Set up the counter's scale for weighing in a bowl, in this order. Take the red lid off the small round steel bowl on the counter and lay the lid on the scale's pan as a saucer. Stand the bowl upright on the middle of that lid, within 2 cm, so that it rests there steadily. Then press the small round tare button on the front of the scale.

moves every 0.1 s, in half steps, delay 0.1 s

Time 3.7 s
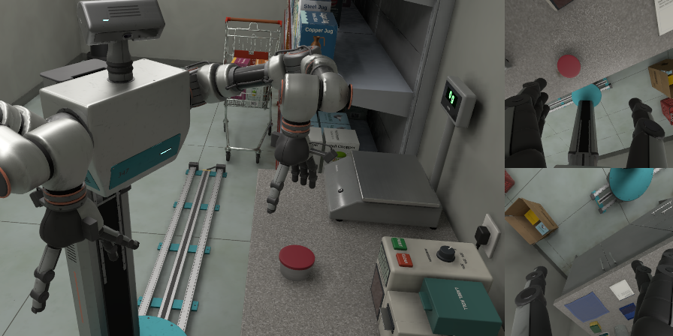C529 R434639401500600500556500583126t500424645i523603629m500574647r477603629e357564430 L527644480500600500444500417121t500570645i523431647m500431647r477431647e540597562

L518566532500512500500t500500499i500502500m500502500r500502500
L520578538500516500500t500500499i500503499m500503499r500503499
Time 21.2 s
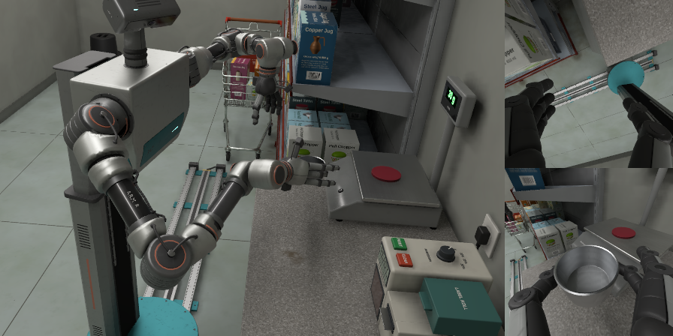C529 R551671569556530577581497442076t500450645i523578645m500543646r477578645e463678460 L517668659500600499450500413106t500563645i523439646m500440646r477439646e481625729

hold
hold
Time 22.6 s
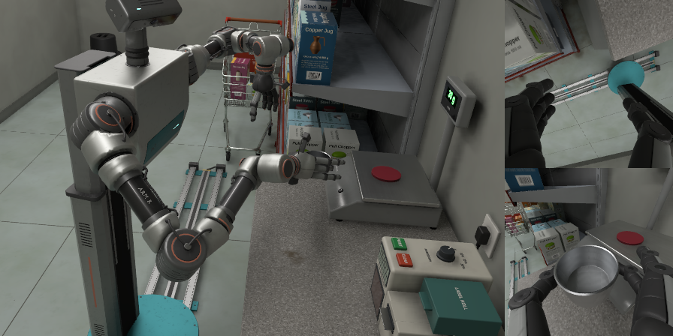C529 R561671571561530573578498437076t500450645i523578645m500543646r477578645e469680468 L516668658500600500450500413106t500563645i523439646m500440646r477439646e480625731

R584502524498524500500
R594500528500528500500
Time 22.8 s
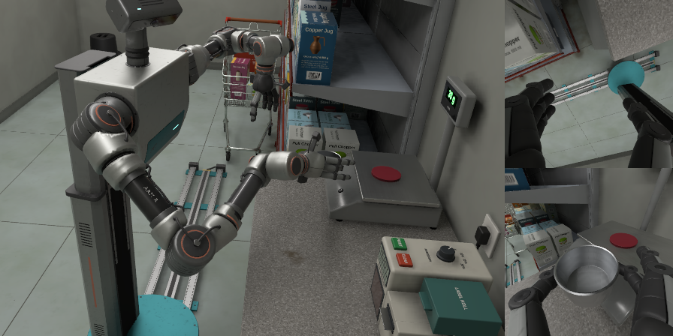C529 R569671573565531569573497432076t500450645i523578645m500543646r477578645e474682476 L516668658500600500450500413106t500563645i523439646m500440646r477439646e480625731

R599500531500530500500e542516601
R599500531500532500500e541508605
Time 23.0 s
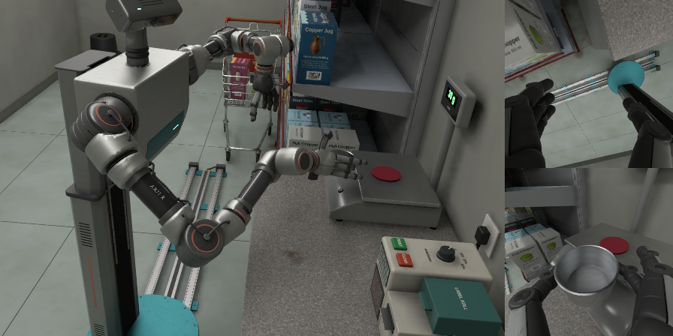C529 R583671577574531560563498423076t500450645i523578645m500543646r477578645e478683486 L516668658500600500450500413106t500563645i523439646m500440646r477439646e480625731

R596502529500532498500e536502609
R594502528500528498500
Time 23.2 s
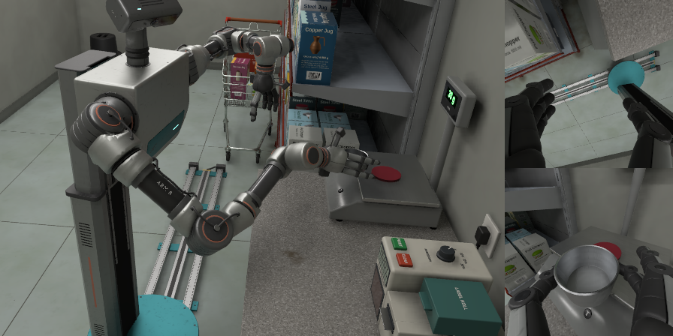C529 R594672579580531551555497416076t500450645i523578645m500543646r477578645e483683498 L516668658500600500450500413106t500563645i523439646m500440646r477439646e480625731

R585500526501524498500
R576500524501520498500
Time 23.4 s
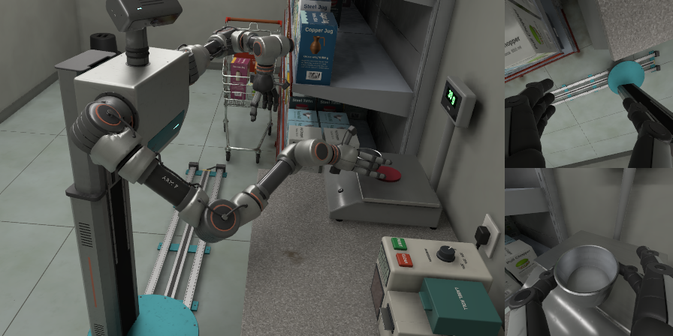C529 R601672582583530546549498413076t500450645i523578645m500543646r477578645e486681509 L516668658500600500450500413106t500563645i523439646m500440646r477439646e480625731

R565502519500512500500
R555506515500506500500
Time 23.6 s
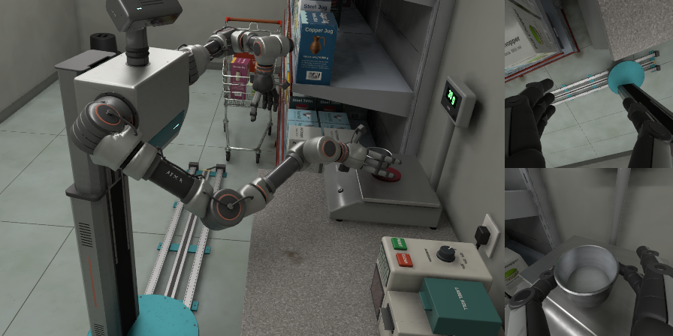C529 R610672584585530542545498411076t500450645i523578645m500543646r477578645e489678516 L516668658500600500450500413106t500563645i523439646m500440646r477439646e480625731

R540516511
R522526507e505490521
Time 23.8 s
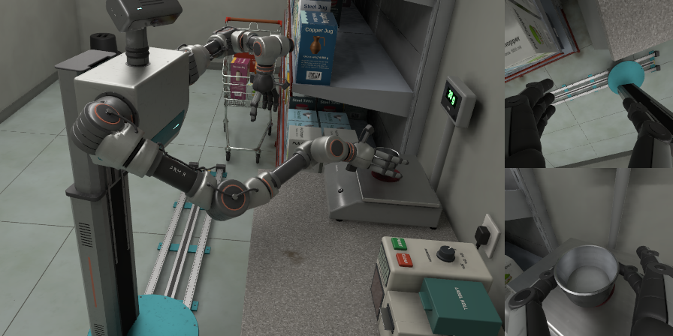C529 R613674585586530542544498410076t500450645i523578645m500543646r477578645e491675521 L516668658500600500450500413106t500563645i523439646m500440646r477439646e480625731

R511522501e500498510
R504516499e498504507
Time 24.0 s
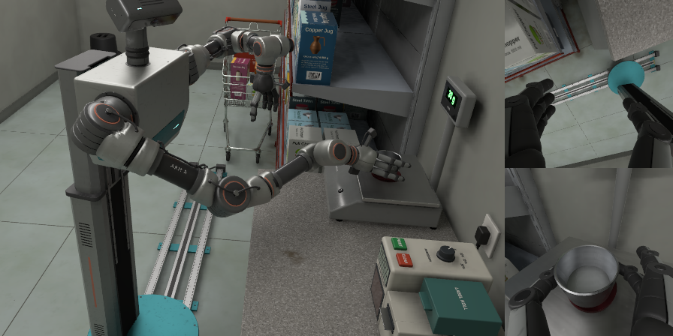C529 R615676585586530542544498410076t500450645i523578645m500543646r477578645e491675522 L516668658500600500450500413106t500563645i523439646m500440646r477439646e480625731

R500510500e499504502
Re500502500
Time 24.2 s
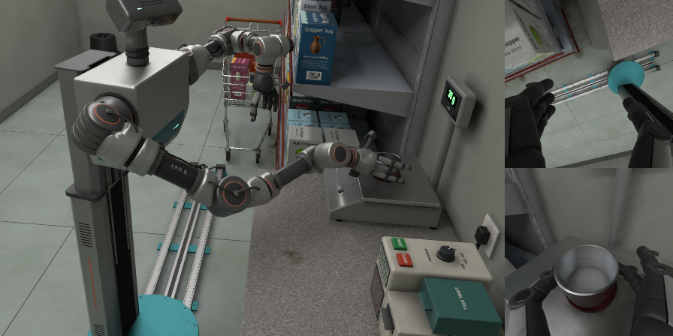C529 R615677585586530542544498410076t500450645i523578645m500543646r477578645e491675522 L516668658500600500450500413106t500563645i523439646m500440646r477439646e480625731

hold
hold
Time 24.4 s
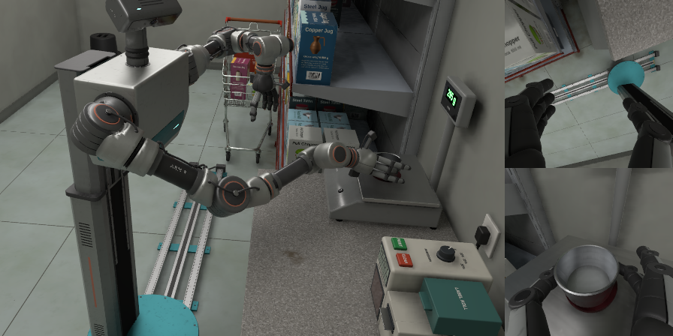C529 R614678585586530542544498410076t500450645i523578645m500543646r477578645e491676522 L516668658500600500450500413106t500563645i523439646m500440646r477439646e480625731

Rt500536493m500447480
Rt500512500m500480498
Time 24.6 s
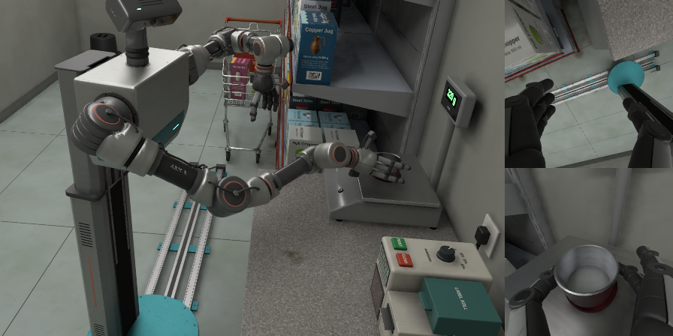C529 R615678585586530542544498410076t500450645i523578645m500543646r477578645e491676522 L516668658500600500450500413106t500563645i523439646m500440646r477439646e480625731

Rt500499500m500500501
Rt500499500m500501500
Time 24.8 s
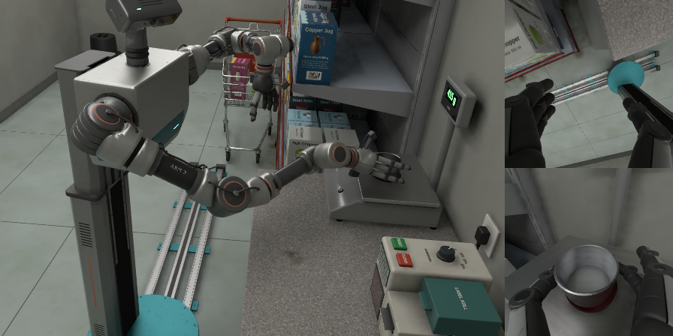C529 R614678585586530541544498410078t500448645i523578645m500544647r477578645e491676522 L516668658500600500450500413106t500563645i523439646m500440646r477439646e480625731

Rt500499500m500501500
Rt500498500m500501500
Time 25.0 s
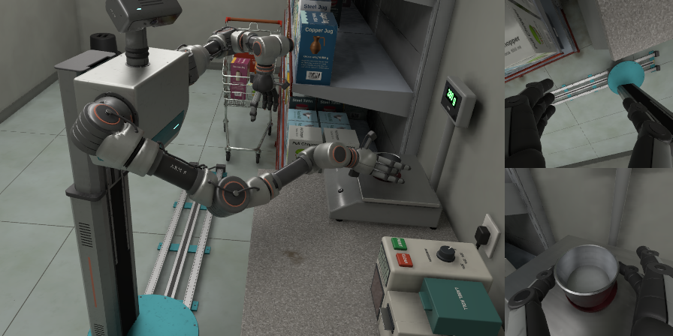C529 R615678585586530541544498410081t500447645i523578645m500546647r477578645e491676523 L516668658500600500450500413106t500563645i523439646m500440646r477439646e480625731

Rt500494500i500505498m500506500r500505498
Rt500487500i500513493m500516499r500513493
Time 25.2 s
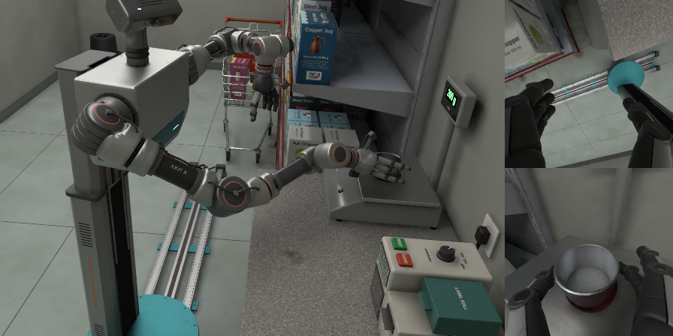C529 R615678585586530541544498410087t500444645i523580644m500549647r477580644e491676523 L516668658500600500450500413106t500563645i523439646m500440646r477439646e480625731

Ri500516490m500514500r500516490
Rt500494500i500516489r500516489
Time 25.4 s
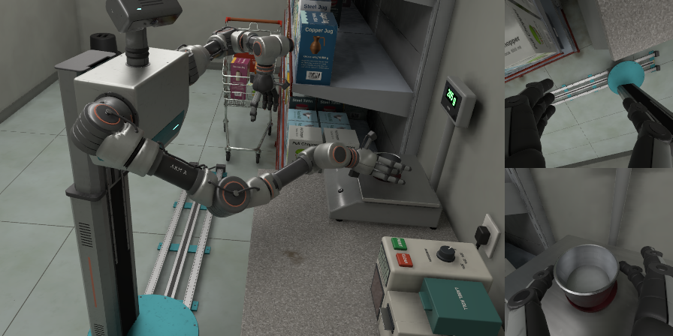C529 R615678585586530541544498410103t500438645i523588640m500558647r477588640e491676522 L516668658500600500450500413106t500563645i523439646m500440646r477439646e480625731

R498500499t500499500i500512491r500512491
R483498492t500502500i500508494r500508494
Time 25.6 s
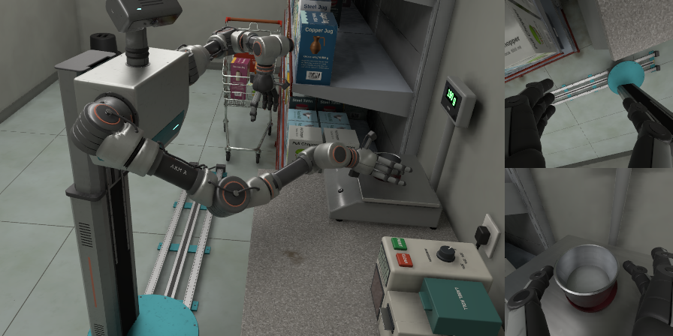C529 R614678585586530541544498410108t500436645i523597634m500561647r477597634e490676522 L516668658500600500450500413106t500563645i523439646m500440646r477439646e480625731

R465498482498502500500i500505496m500499500r500505496
R446494474494502501500
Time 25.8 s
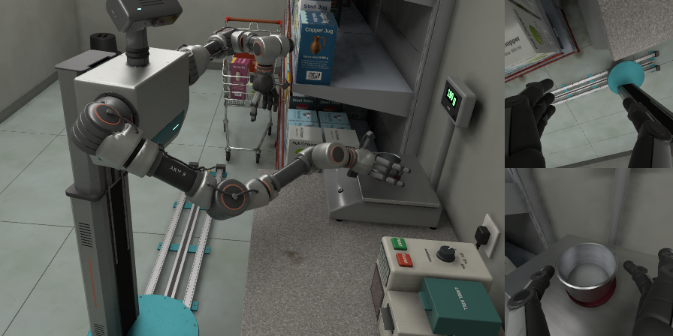C529 R611678583586531541543497410106t500437645i523600631m500561647r477600631e488679519 L516668658500600500450500413106t500563645i523439646m500440646r477439646e479625731

R434488469488504503500i500502498r500502498e476530446
R428486469479506507500e483518449
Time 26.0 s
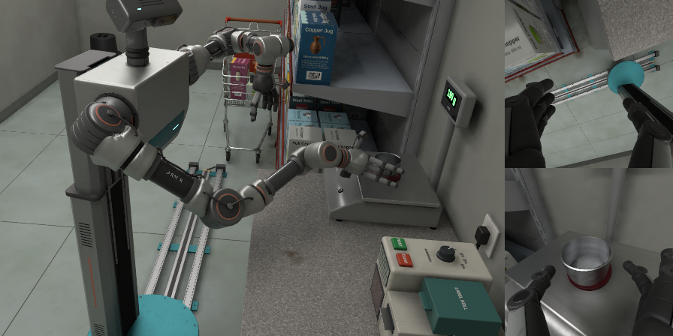C529 R601676579587534537541492409105t500438645i523602630m500561647r477602630e486683513 L516668658500600500450500413106t500563645i523439646m500440646r477439646e479625731

R429486471471508509500e492506459
R436490475468510510500e500496469
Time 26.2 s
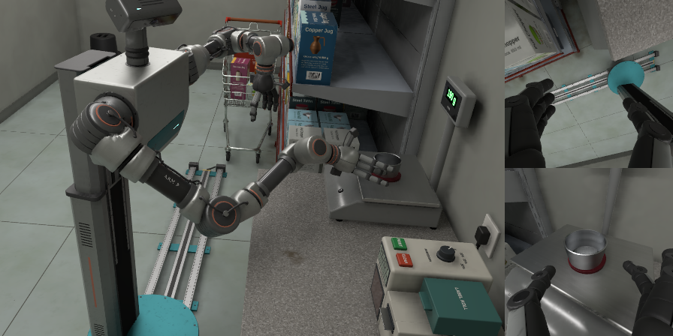C529 R595675576586539532540486409105t500438645i523602629m500561647r477602629e484684509 L516668658500600500450500413106t500563645i523439646m500440646r477439646e479625731

R441492478466510513500e507488478
R443498479467508515500e509486485
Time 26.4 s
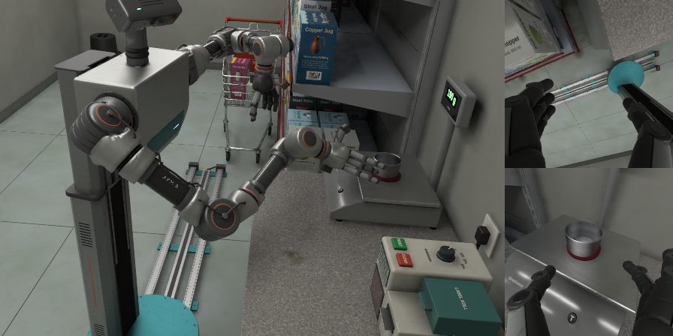C529 R587674573585548521537474411105t500438645i523602629m500561647r477602629e485683506 L516668658500600500450500413106t500563645i523439646m500440646r477439646e479625731

R447502478468506514500e510484489
R451508477469506516500
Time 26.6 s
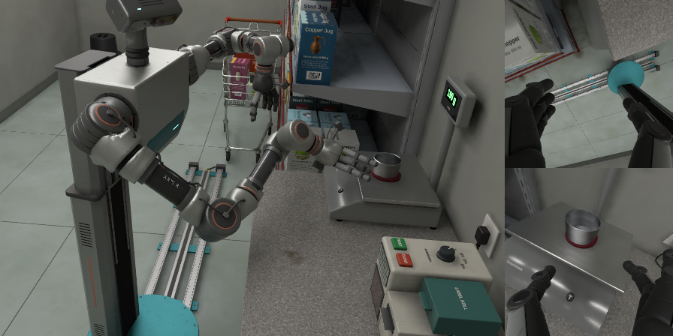C529 R583674571584553515536467413105t500438645i523602629m500561647r477602629e485682504 L516668658500600500450500413106t500563645i523439646m500440646r477439646e479625731

R455514478471506516500
R468520479475506515500
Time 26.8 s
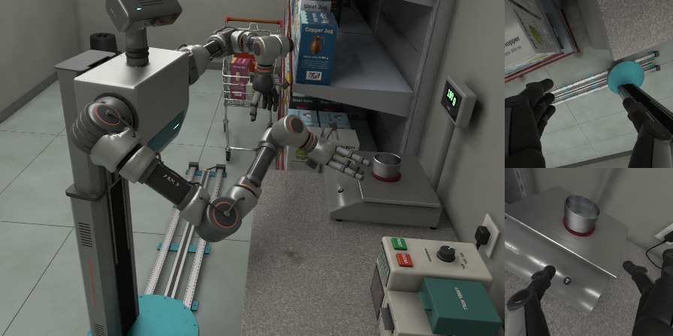C529 R577677568580559505536459417105t500438645i523602629m500561647r477602629e486681504 L516668658500600500450500413106t500563645i523439646m500440646r477439646e480625731

R481524480480504511500
R489520482485502508500
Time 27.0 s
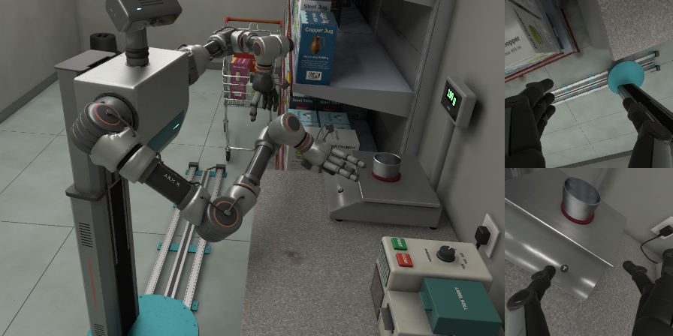C529 R575679566578562501537455418105t500438645i523602629m500561647r477602629e486681503 L516668658500600500450500413106t500563645i523439646m500440646r477439646e480625731

R496516484491502506500
R500510492
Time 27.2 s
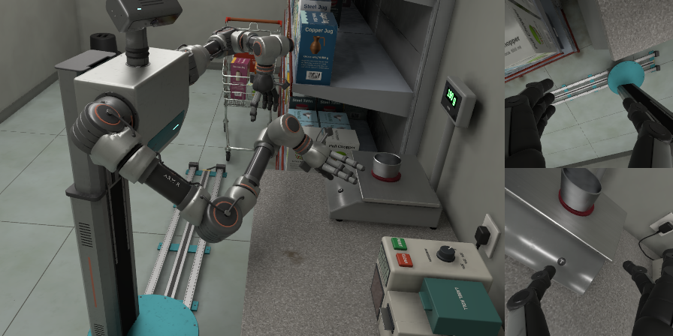C529 R574680564577564499537453420105t500438645i523602629m500561647r477602629e486681503 L516668658500600500450500413106t500563645i523439646m500440646r477439646e480625731

R500504498499500502500
hold
